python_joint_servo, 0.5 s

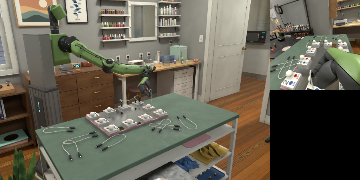R joints 24 59 41 -104 162, 229 -774 953, -17 -65 -74, -97 23 3, 1, tips 14 35 124, 16 57 125, 7 44 66, -10 42 59. Torso joints 736. Base. Camera -920 -1585 1415, 74 60 -29, 63 -78 -2
arm.servo_j([0.414, 1.024, 0.715, -1.819, 2.836])
arm.gripper.move(0.001)
arm.move_thumb(0.014, 0.035, 0.124)
arm.move_index(0.016, 0.057, 0.125)
arm.move_middle(0.007, 0.044, 0.066)
arm.move_ring(-0.010, 0.042, 0.059)
torso.move(0.736)
base.move(0.000, 0.000, 0.000)

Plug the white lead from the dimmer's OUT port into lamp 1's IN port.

arm.servo_j([0.436, 1.023, 0.691, -1.822, 2.863])
arm.gripper.move(0.000)
arm.move_thumb(0.015, 0.041, 0.123)
arm.move_index(0.017, 0.051, 0.123)
torso.move(0.729)
